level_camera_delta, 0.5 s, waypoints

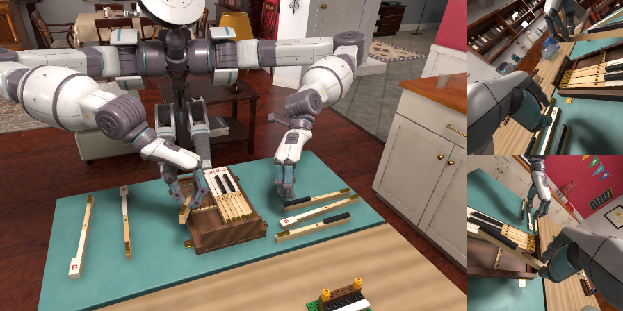R -109 511 594, 10 97 -23, 99 -12 -8, 7, tips 22 45 154, 30 71 156, 6 72 155. L 160 555 690, 9 96 -28, 41 22 88, 20, tips 21 -38 153, 30 -78 155, 6 -79 154. Base. Camera 651, 1 54 84, 100 -1 0

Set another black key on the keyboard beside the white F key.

R575522549511453511493t499518494i499490497m500493497 L618514526511438509501t500500500i500499500m500499500 B500500500
